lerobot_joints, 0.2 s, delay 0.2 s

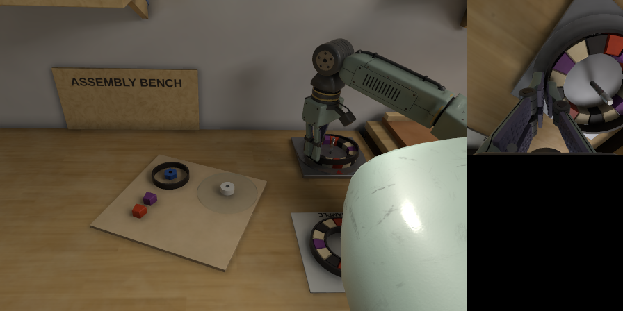R joints 44 101 -80 87 101 -100 10, 778 8 50, 0 0 -100, 57 -82 0, 3. Torso joints 611. Base. Camera 44 261 543, 82 -5 -57, -4 -100 3
{"j1.pos": 43.8, "j2.pos": 101.2, "j3.pos": -80.1, "j4.pos": 86.9, "j5.pos": 101.0, "j6.pos": -100.2, "j7.pos": 10.3, "grip.pos": 2, "t1.pos": 610.8, "forward.pos": 0.0, "left.pos": 0.0, "turn_left.pos": 0.0}

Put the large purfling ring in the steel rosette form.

{"j1.pos": 43.8, "j2.pos": 101.2, "j3.pos": -80.1, "j4.pos": 86.9, "j5.pos": 101.0, "j6.pos": -100.2, "j7.pos": 10.3, "grip.pos": 15, "t1.pos": 610.8, "forward.pos": 0.0, "left.pos": 0.0, "turn_left.pos": 0.0}
